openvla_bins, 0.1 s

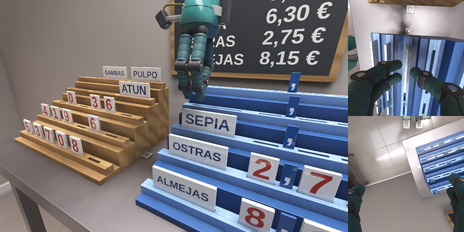R 307 -198 -21, 0 95 32, -71 -23 67, 126, tips 0 -75 146, 12 74 147, -12 74 147. L 42 -47 298, -3 96 28, 49 -23 84, 12, tips 0 15 145, 12 -14 147, -12 -14 146. Base. Head 45 19. Camera 222, 0 -95 -32

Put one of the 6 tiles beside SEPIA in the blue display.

128 128 128 128 128 128 255 128 128 128 128 128 128 128 128 128 114 124 135 132 129 126 24 128 128 128 128 128 128 128 128 128 128 128 128 128 128
